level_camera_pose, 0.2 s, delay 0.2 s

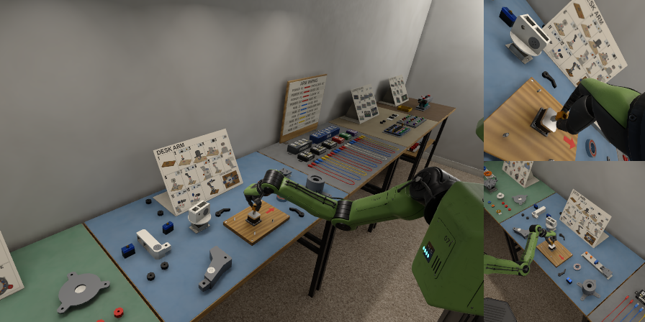R 98 732 996, 20 96 20, -69 0 72, 4, tips 15 32 125, 16 59 126, 6 44 66, -10 42 59. Base. Camera 826, 3 46 89, 100 -6 0
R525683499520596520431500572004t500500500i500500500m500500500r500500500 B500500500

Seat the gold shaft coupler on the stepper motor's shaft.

R525683499520596520430499572000t500506499i501494498
